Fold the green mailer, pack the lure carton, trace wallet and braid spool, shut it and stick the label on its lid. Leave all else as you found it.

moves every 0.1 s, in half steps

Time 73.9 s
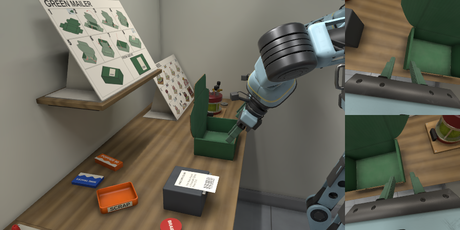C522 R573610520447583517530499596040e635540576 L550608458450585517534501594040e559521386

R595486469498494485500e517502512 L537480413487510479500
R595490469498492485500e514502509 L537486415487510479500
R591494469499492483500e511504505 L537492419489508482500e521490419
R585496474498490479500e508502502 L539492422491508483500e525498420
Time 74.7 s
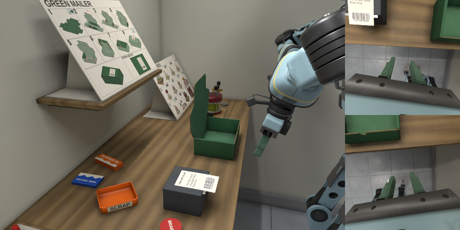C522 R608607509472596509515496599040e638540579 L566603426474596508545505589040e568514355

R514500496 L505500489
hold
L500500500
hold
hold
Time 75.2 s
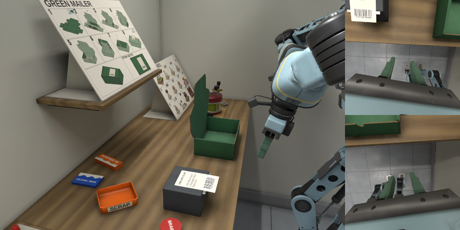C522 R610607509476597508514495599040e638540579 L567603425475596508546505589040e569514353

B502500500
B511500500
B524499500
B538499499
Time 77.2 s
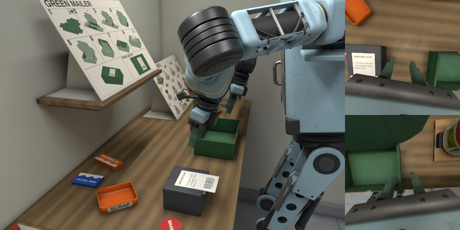C522 R561607526476597508514495599040e589540596 L517603442475596508546505589040e519514371

R490492518 L475506499505502506509
R481486536 L448514499509506511515
R475484549 L431520500512508514500
R473486553 L427522501512508516500
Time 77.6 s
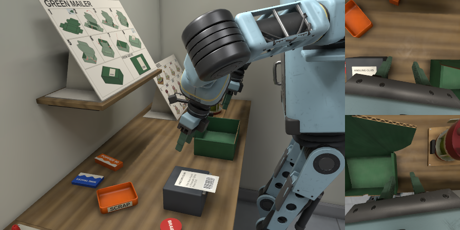C522 R557604534476597508514495599040e593536600 L506606442468593515550503587055e520515368

R470490556 L424522504512506514500e504506493
R471494554 L422520508510506514505e499504502
R472498550 L417522510509506511500e495508511
R476498543 L416526514509504511500e490512518
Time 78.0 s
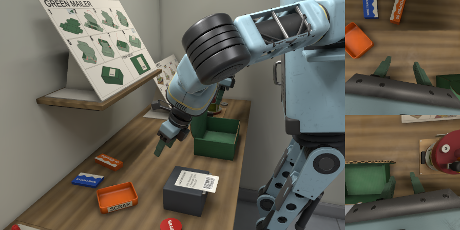C522 R551603545476597508514496599040e599530605 L489611444460589523553501585060e520517368

R487500528 L412530515510504509500
R495498509 L409528518508504509506
L411526519506504508500
L415526518506502508504e482516545
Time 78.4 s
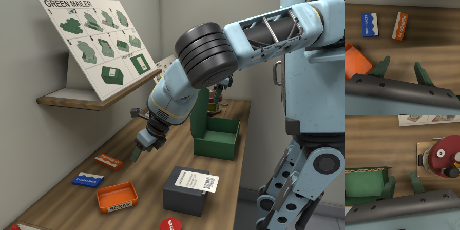C522 R550603547476597508514495599040e600528606 L472617447456585529555500583066e517521375

L418524517506502508500
L426524517506502506500
L437520514505502506500
L451516510503502505500
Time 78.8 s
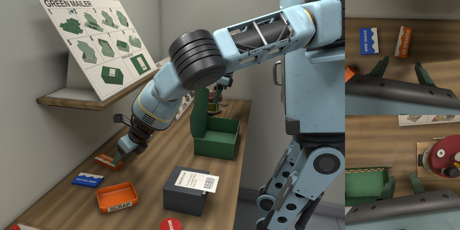C522 R550603547476597508514495599040e600528606 L454622450452581533557500582070e514524385

L474508504
L492504500
L500500500
hold
hold
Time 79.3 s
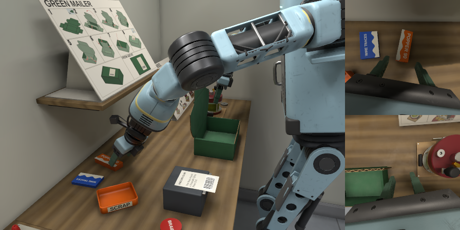C522 R550603547476597508514495599040e600528606 L452623450452581534557500582070e513525388

hold
hold
hold
R502500501
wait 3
L487514509500500500497
L475528520500498500500
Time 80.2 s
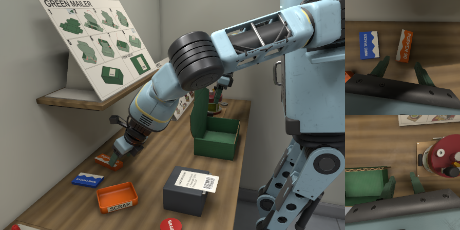C522 R550603547476597508514495599040e601528606 L451624451452581534557500582067e513526389

L470534524500498500489
L470532522
L476526518e502526547
R500500500 L481520515e505524533
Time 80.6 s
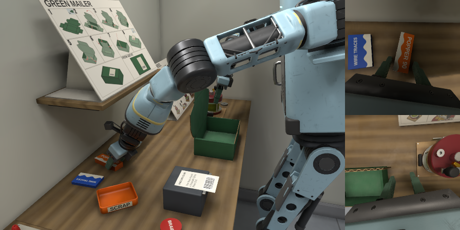C522 R550603547476597508514495599040e601528606 L445631456452581533557500582056e512531401

L488510507
L498508501
hold
L498500499500500500481
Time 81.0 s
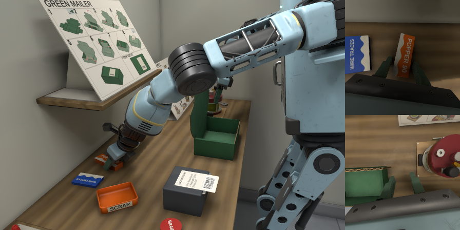C522 R550603547476597508514495599040e601528606 L444632457451581533557500582056e512533403

L500500500
hold
hold
hold
hold
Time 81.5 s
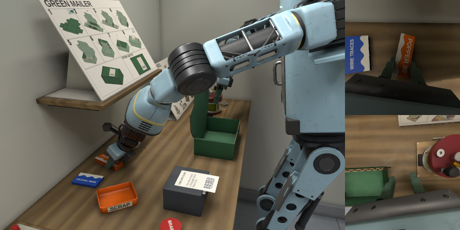C522 R550603547476597508514495599040e601528606 L444632457452581533557500582039e512533404

L517478486
L533458475
L546450472
L560458481501500496500
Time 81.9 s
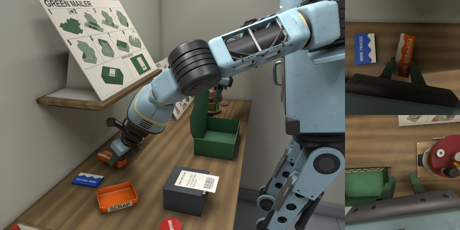C522 R550603547475597508514495599040e601528606 L450625453451581533556500583039e514529390

L572462482502496494500
L581464483501496490500
L591468482500494485500e518474443
L596468486501492484500e518474449
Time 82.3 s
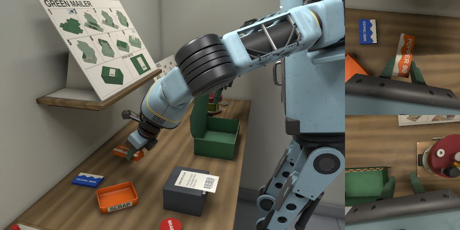C522 R550603547476597508514495599040e601528606 L467617449456584532553496584039e518525376

L605470486501490482500e521480452
L609472487502490480500e522484456
L609474492501488477500e519486464
L611478494501486477500e515492473
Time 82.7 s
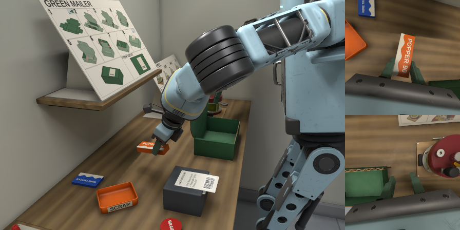C522 R550603547476597508514495599040e601528606 L490611447466589530545488588039e522521366

L607478497501486477500
L604480501499486475500
L597480505499484477500
L589484509499482477500
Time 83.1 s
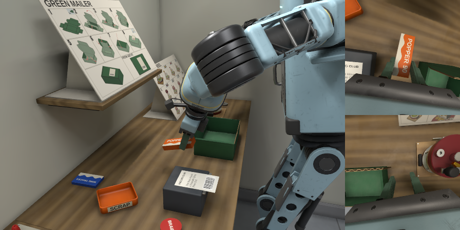C522 R550603547475597508514495599040e601528606 L512606447477594527532481593039e525521363

L583482517497480476500e488504519
L580484527496478478500e479506535
L579484543495470475500e470516556
L581486558494464473500e464526577
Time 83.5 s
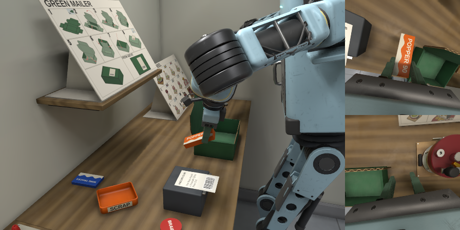C522 R550603547476597508514495599040e601528606 L529602453489597522511479597039e521523370

L576486572492464477500e462532597
L568490579493470483500e466534611
L553494587492486491500e473528621
L540498594493502502500e480522634
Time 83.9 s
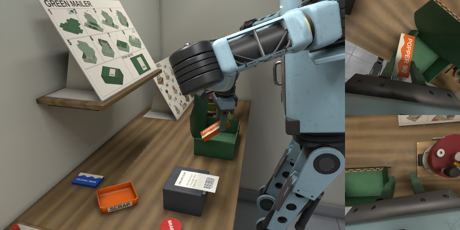C522 R550603547476597508514495599040e601528606 L543600470498599515489485598039e513530393

L532502606492520519500e490516656
L532506614491532531500e505510675
L530508614491540537500e522500674
L527512602491542537500e537496653
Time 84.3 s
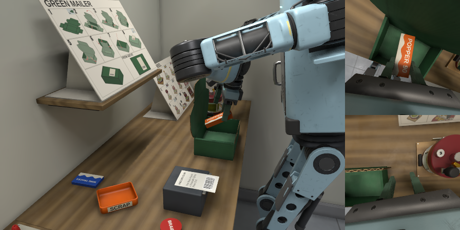C522 R550603547476597508514495599040e601528606 L550601493482598510512492599039e514532428

L520514577493534531500e537496612
L514520550495524522500
L507544525499514510500
L502570507
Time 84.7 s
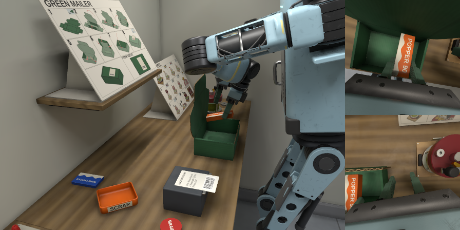C522 R550603547476597508514495599040e601528606 L553607506467594510531500595039e520533446

L500588500e518546501
L500592500e522546503
L500578500e520540502
L500556500e517528499
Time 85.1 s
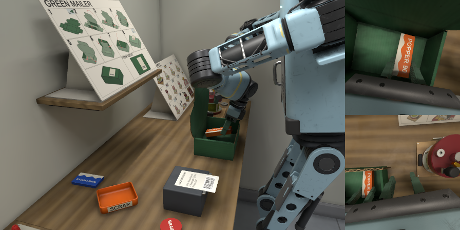C522 R550603547476597508514495599040e601528606 L553624506467594511531500595039e525543446

L500540500e513522500
L498532499e511516499
L501520498
hold
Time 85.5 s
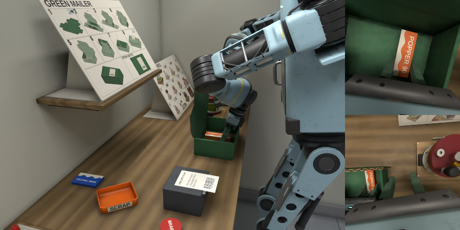C522 R550603547475597508514495599040e601528606 L553632506467594511531500595039e527546446

hold
L500500500500500500500
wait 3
L500500500500500500513
hold
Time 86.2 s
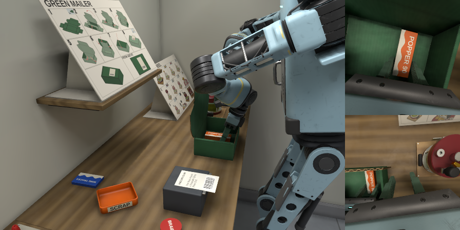C522 R550603547476597508514495599040e601528606 L553632506467594511531500595046e527546446

hold
hold
L500498500
L500478500
L502450501
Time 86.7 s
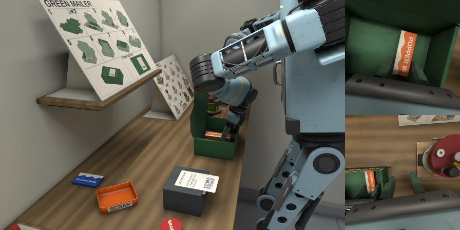C522 R550603547476597508514495599040e601528606 L553628506467594511532500595052e526545446

L507422498e479460500
L512404493e476450503
L513410491498498499500e480454502
L507432490499498498504e484466497
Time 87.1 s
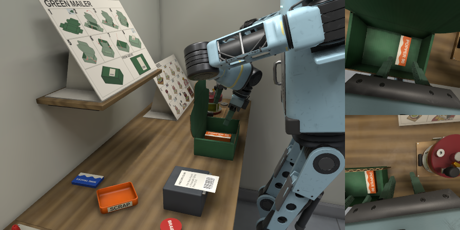C522 R550603547476597508514495599040e601528606 L555610504467594511531500595052e522536446

L493450475495500494500
L479464452492502491509
L463472428489502488500
L454478413488502486500e459462410
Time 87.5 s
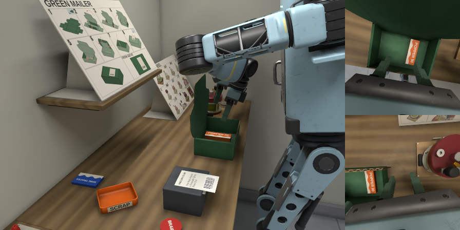C522 R550603547476597508514495599040e601528606 L550602493474597505532503595062e516530436

L447482400486502485500e461458394
L442484394486502485500e471460382
L441490398489500488500e482464382
L441494405492500491505e491466384
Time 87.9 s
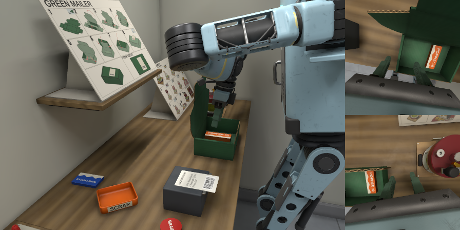C522 R550603547475597508514495599040e601528606 L538599471484599498533508594062e510522412

L443498413499496496500e502474384
L442500422509488499500e514482379
L439504427519478500500e528488366
L431508431529470501508e546494357
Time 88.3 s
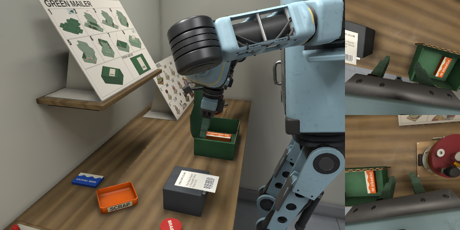C522 R550603547476597508514496599040e601528606 L525600454486599505523498597073e513517386

L426508433535464502500e562496360
L424510435535462502500
L423510443532466504500
L423512449528470504500
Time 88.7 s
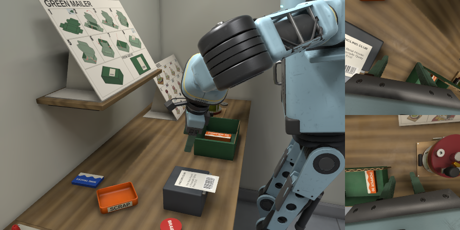C522 R550603547476597508514495599040e601528606 L509602441479595525498474596075e527517359

L422512460519480508500
L422514468509492511500
L420518475502500513500
L412522479495504515505e485500516
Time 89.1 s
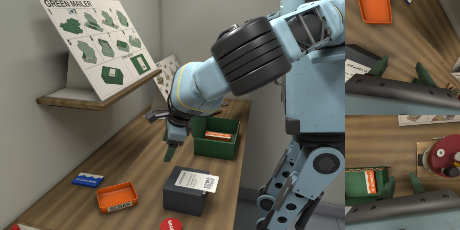C522 R550603547476597508514495599040e601528606 L492605433470591529495468595075e532518354

L407528484490508518500e474502530
L403530489487512521510e470508537
L402532491485514523500e470514543
L402536493483514522500e468518549
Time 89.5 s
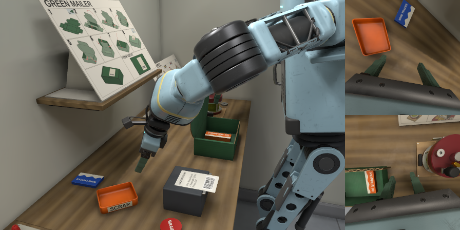C522 R550603547476597508514495599040e601528606 L471612431459588524508478597085e525519361

L403532495483514522500e469520553
R500502500 L409536497483514522500e470524556
L415530499483514520500
L423528499484514518500
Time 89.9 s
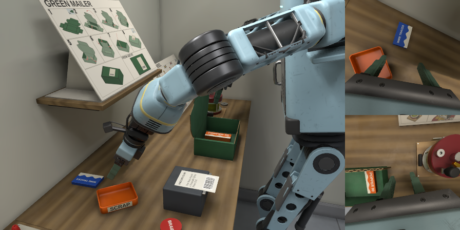C522 R550603547476597508514495599040e601528606 L452619430449584518521492598085e519524373

L434524498486510517500
L448522499490508514500
L469512499
L488504498
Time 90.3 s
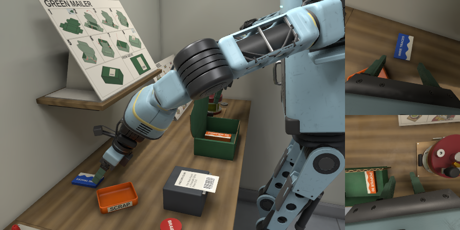C522 R550603547476597508514495599040e601528606 L443623429444581515526500597085e517528381

hold
hold
L484514504
L469528507500500500486
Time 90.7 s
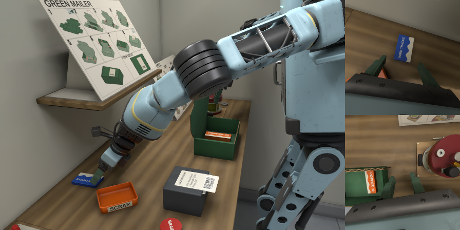C522 R550603547476597508514495599040e601528606 L440625430444581515526500597085e516529383

L464536510
L465534510
L470528510
L477522508
